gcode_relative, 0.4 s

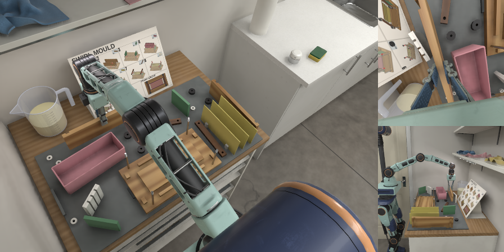R 700 50 132, 1 0 -100, -100 -1 -1, 17. Base. Camera -1 222 1052, 42 -39 -82, -60 -80 8

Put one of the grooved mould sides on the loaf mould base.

G91 G1 X-28.8 Y-11.6 Z82.6 A0.0 B0.0 C0.0 S0.3
